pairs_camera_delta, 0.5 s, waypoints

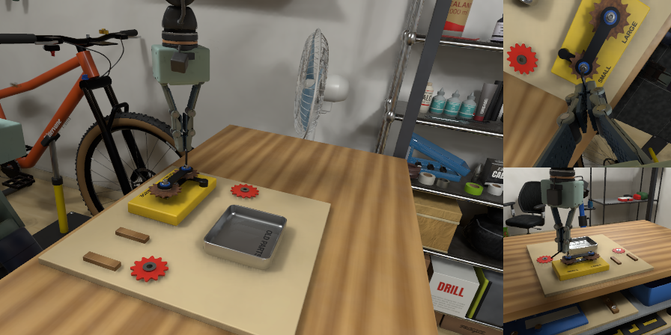R -138 -54 720, -5 91 42, -91 13 -39, 2. Base. Camera 372, 10 -91 -41

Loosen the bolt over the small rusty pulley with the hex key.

position x=-5 y=+2 z=-3 rotation rx=+1.1 ry=-11.9 rz=-4.9 grip=-2 | base forward=+0 left=+0 turn_left=+0.0
